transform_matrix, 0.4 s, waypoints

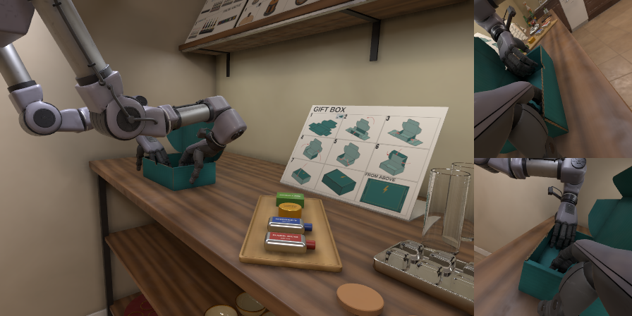R 465 -90 40, -29 18 -94, 16 98 14, 46, tips 15 16 124, 23 76 125, 5 76 125, -14 80 121, -35 80 109. L 458 134 20, 0 7 -100, -12 99 7, 96, tips 15 12 123, 26 -106 124, 5 -106 124, -16 -106 122, -40 -103 103. Base. Camera -101 -837 266, 72 67 -18, 69 -73 1
right matrix: -0.943 0.162 -0.290 0.465 0.113 0.977 0.180 -0.090 0.312 0.137 -0.940 0.040; gripper: 0.046; thumb: 0.015 0.016 0.124; index: 0.023 0.076 0.125; middle: 0.005 0.076 0.125; ring: -0.014 0.080 0.121; little: -0.035 0.080 0.109
left matrix: -0.993 -0.119 0.003 0.458 -0.119 0.991 0.067 0.134 -0.011 0.066 -0.998 0.020; gripper: 0.096; thumb: 0.015 0.012 0.123; index: 0.026 -0.106 0.124; middle: 0.005 -0.106 0.124; ring: -0.016 -0.106 0.122; little: -0.040 -0.103 0.103
base: 0.000 0.000 0.000

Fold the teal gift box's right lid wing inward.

right matrix: -0.948 0.312 0.057 0.474 0.314 0.898 0.308 -0.110 0.045 0.310 -0.950 0.095; gripper: 0.072; thumb: 0.015 0.004 0.124; index: 0.024 0.089 0.125; middle: 0.005 0.089 0.126; ring: -0.015 0.090 0.121; little: -0.037 0.089 0.109
left matrix: -0.993 -0.117 -0.011 0.448 -0.117 0.989 0.086 0.137 0.001 0.086 -0.996 0.001; index: 0.026 -0.106 0.125; middle: 0.005 -0.107 0.125; ring: -0.016 -0.107 0.122
